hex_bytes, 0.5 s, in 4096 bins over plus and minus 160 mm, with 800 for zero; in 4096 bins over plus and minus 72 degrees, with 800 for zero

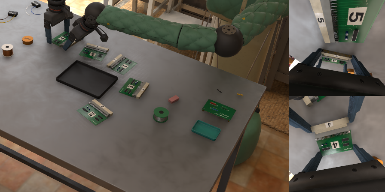R -249 1141 1695, 2 100 -2, -55 0 -83, 99. L -179 1137 1649, -43 85 29, -55 0 -84, 94. Camera 1153, 6 65 76, 100 -10 0

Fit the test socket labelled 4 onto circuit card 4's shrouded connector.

8318018018008008004677C18058297FB7EF80446A
